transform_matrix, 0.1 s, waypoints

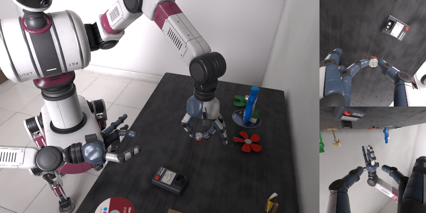R 663 163 153, 19 98 0, -98 19 0, 43, tips 0 -31 145, 23 100 131, 0 30 147, -23 100 131. L 720 365 148, 0 0 -100, -54 -84 0, 19, tips 0 21 144, 23 -78 145, 0 -16 145, -23 -78 145. Camera 1170 13 686, -72 34 -61, 44 90 -1
right matrix: 0.000 -0.982 0.191 0.663 -0.002 0.191 0.982 0.163 -1.000 0.000 -0.002 0.153; gripper: 0.043; thumb: 0.000 -0.031 0.145; index: 0.023 0.100 0.131; middle: 0.000 0.030 0.147; ring: -0.023 0.100 0.131
left matrix: 0.839 -0.544 0.002 0.720 -0.543 -0.839 -0.005 0.365 0.004 0.003 -1.000 0.148; gripper: 0.019; thumb: 0.000 0.021 0.144; index: 0.023 -0.078 0.145; middle: 0.000 -0.016 0.145; ring: -0.023 -0.078 0.145

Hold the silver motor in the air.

right matrix: -0.005 -0.980 0.197 0.664 -0.005 0.197 0.980 0.167 -1.000 0.004 -0.006 0.153; gripper: 0.044; thumb: 0.000 -0.032 0.145; index: 0.023 0.103 0.129; ring: -0.023 0.103 0.129
left matrix: 0.944 -0.331 -0.001 0.717 -0.331 -0.944 -0.002 0.362 0.000 0.002 -1.000 0.170; gripper: 0.005; thumb: 0.000 0.010 0.141; middle: 0.000 -0.001 0.140
